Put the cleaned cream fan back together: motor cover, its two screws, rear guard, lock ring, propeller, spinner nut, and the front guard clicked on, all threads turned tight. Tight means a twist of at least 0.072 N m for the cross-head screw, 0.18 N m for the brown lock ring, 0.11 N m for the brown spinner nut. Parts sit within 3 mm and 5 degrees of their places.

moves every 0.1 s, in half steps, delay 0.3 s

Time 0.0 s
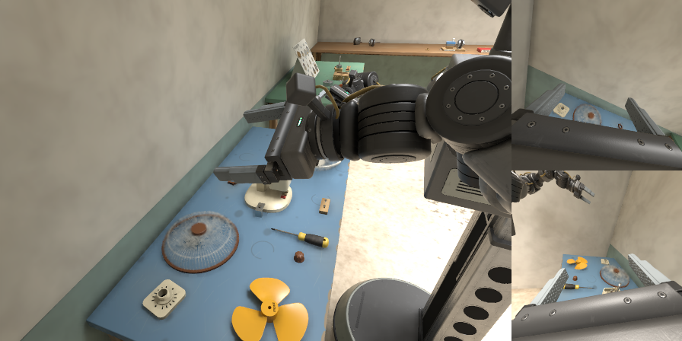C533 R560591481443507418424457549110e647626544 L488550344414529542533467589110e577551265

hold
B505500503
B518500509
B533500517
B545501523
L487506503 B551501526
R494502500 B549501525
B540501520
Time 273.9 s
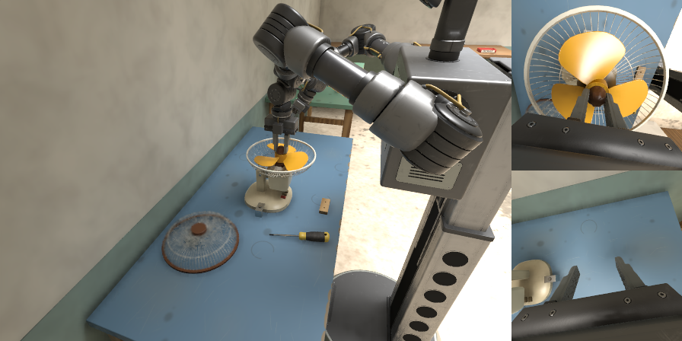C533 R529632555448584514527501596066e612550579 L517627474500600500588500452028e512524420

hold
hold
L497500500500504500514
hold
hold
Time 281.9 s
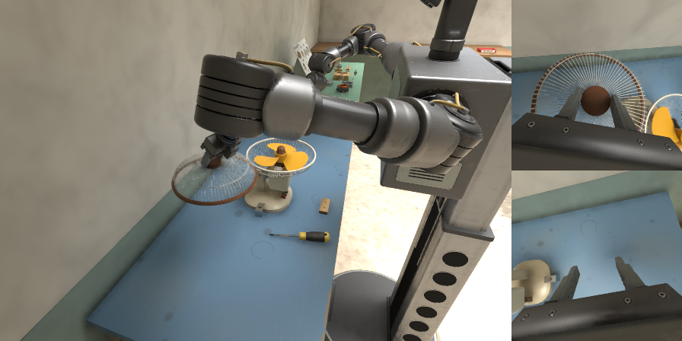C533 R529632554448584514527500596066e612550579 L462607431454580539565500576050e490532345

L582482574500512500500
L584492573500510500500
L587498573500508500500
L587502573500508500500e525474605
L587502573500508500500e532476605
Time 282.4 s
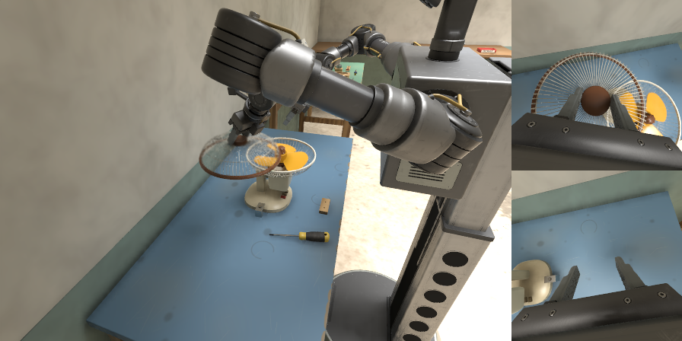C533 R529632555448584514527500596066e612550579 L483599448459580544573500568050e492521362

L588504572500508500500e537480605
L586506569502506499500e540488602
L577512563502506499500e538496594
L563520552500506500500e532506578
L536538530e514526556
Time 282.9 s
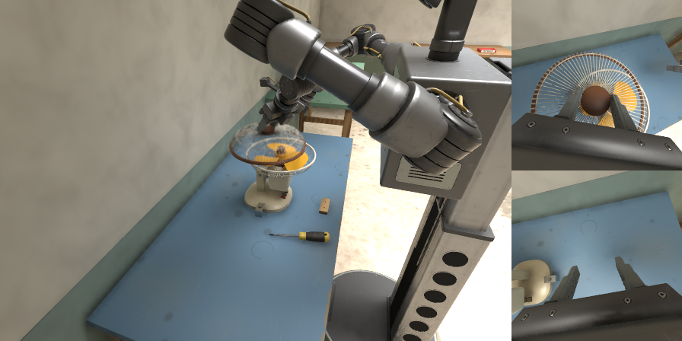C533 R529632555448584514527501596066e612550579 L505600467462580546577501563050e499515389

L511552509e497536534
L499550498
L497534497
L502516499
hold
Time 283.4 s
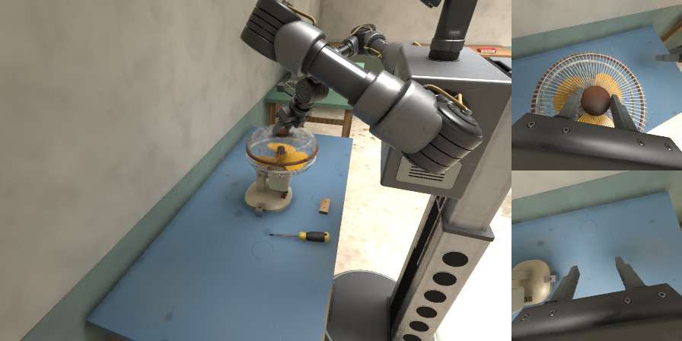C533 R529632555447584514527501596066e612550579 L516609476463580547579500561050e505519407

hold
hold
L499500498
hold
hold
hold
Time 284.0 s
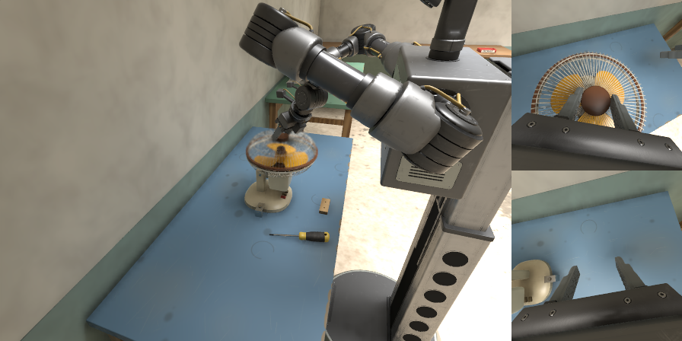C533 R529632555448584514527501596066e612550579 L516612476463580547579500561050e504522409

L500500497
L498502494
L499506496
L499510498
L500512500
L500510500
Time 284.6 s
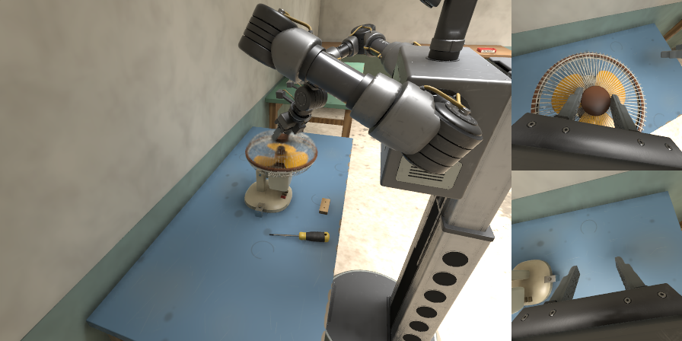C533 R529632555448584514527501596066e612550579 L516613475463580547579500561050e504522408

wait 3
L502508499
L502512499
L502516499
L502520499
L500524500
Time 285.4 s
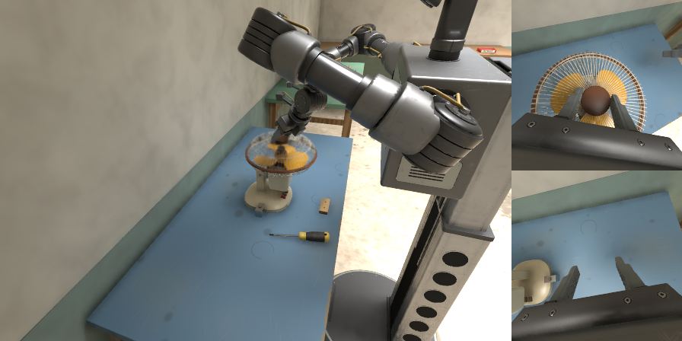C533 R529632555448584514527501596066e612550579 L516614475463580548579500561050e504524409

L500528500
L500530500
hold
L502526499
L502522499
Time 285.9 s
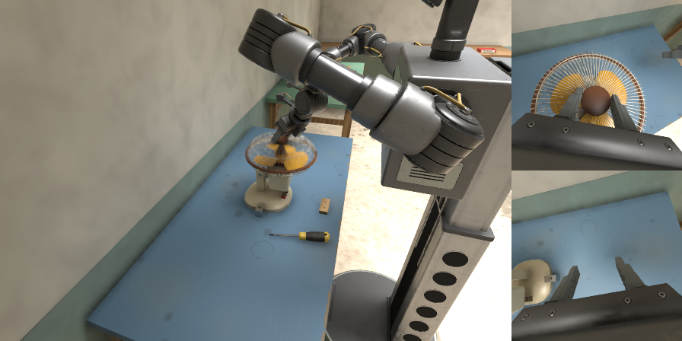C533 R529632554447584514527500596066e612550579 L516614475462579549579500561050e503525409

L502514499
L502504499
L502498499
L502494499
hold
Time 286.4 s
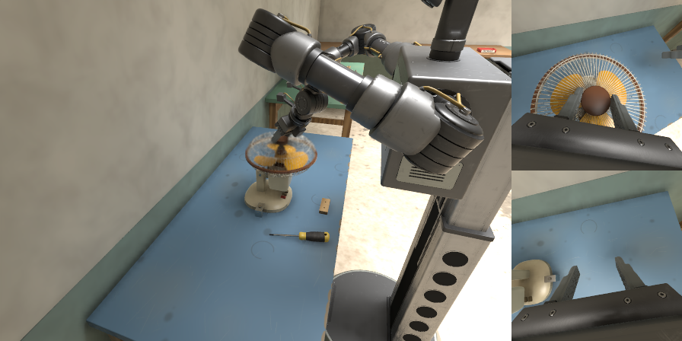C533 R529632554447584514527501596066e612550579 L516614475462578549579500561050e503525409

hold
L502494499500500500518
hold
hold
hold
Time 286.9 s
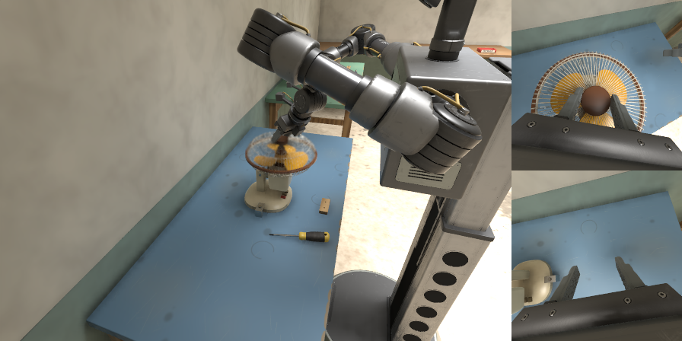C533 R529632555448584514527501596066e612550579 L516614475463580547579500561050e503524409

hold
hold
L499498498
L503484495
L508468488
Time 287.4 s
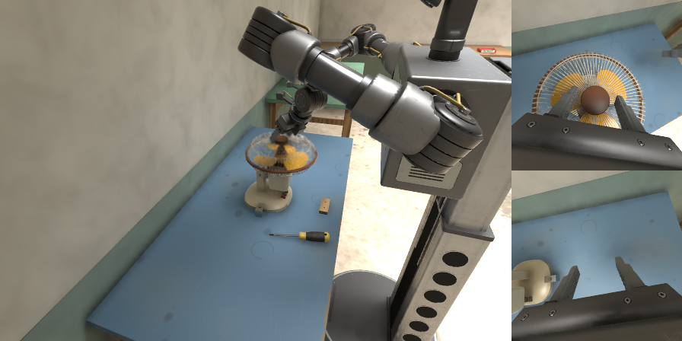C533 R529632555448584514527501596066e612550579 L516614475463580547579500561068e504524409

L508450475500498500500
L502444459500496500500
L478460435499488498500e499454443
L451482415497480497500e486472428
L438496406497478497500e475486419
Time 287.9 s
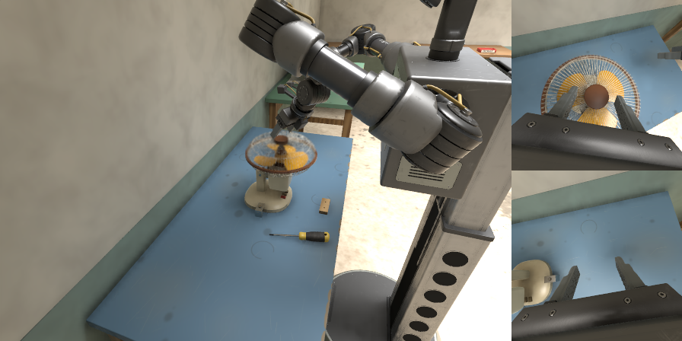C533 R529632555448584514527501596066e612550579 L517606472463580547579500562068e505518406

L436500404497478497500
L439506405497478497500
L441512403497478497500
L442522405499478498500
L442528408497480500500e477526417
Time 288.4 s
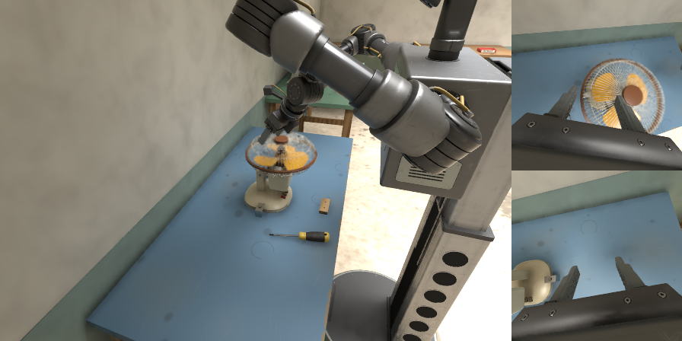C533 R529632555448584514527501596066e612550579 L504602450457582539567500574068e501512387

L443538412496482498500e479536420
L444548416497484497500e478548416
L448558424499486498500
L449566428500488500500
L448574434500490500500
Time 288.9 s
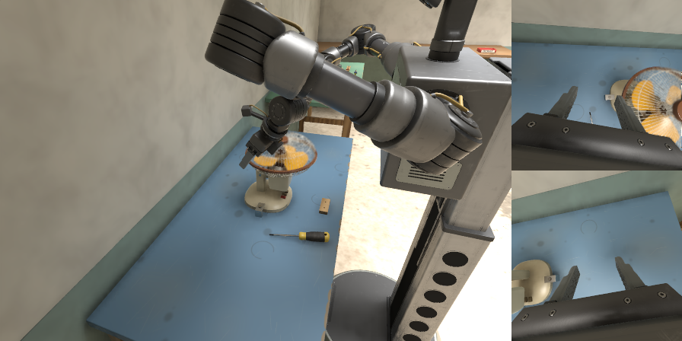C533 R529632555448584514527501596066e612550579 L488609426453583529553500585068e494518365

L451576440499492498500
L461562452498494501500
L473544465498494501500
L487522482
L496506495
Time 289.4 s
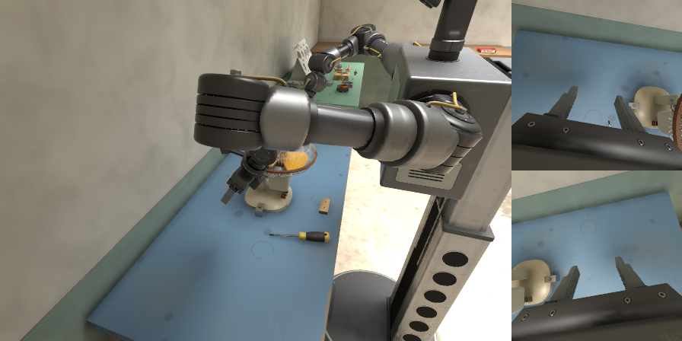C533 R529632554448584514527501596066e612550579 L475627409452584524545500589068e489537344

hold
hold
hold
hold
hold
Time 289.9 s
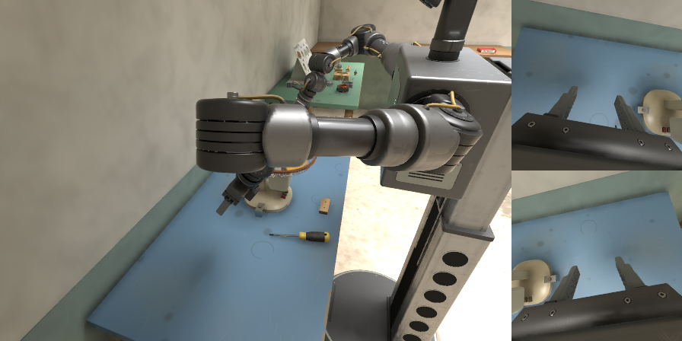C533 R529632555448584514527501596066e612550579 L473632406450584523543501590068e489544338

hold
hold
hold
hold
hold
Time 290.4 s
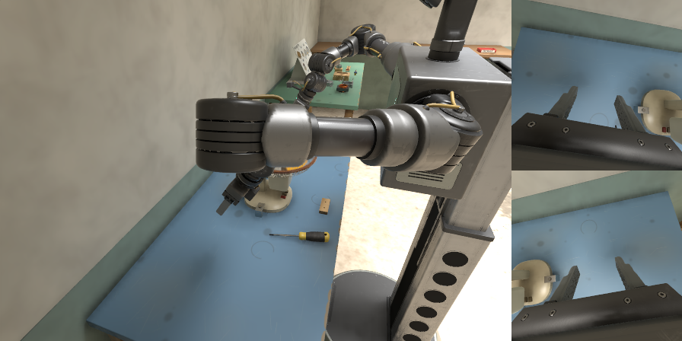C533 R529632555448584514527501596066e612550579 L473632406450584523543501590068e489543338

hold
hold
hold
hold
hold
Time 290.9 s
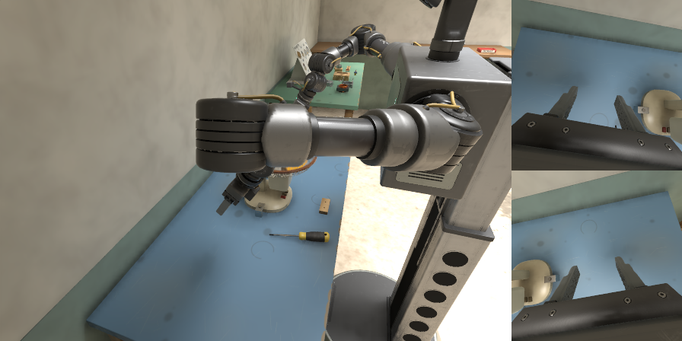C533 R529632555448584514527501596066e612550579 L473632406450584523543501590068e489543338

done
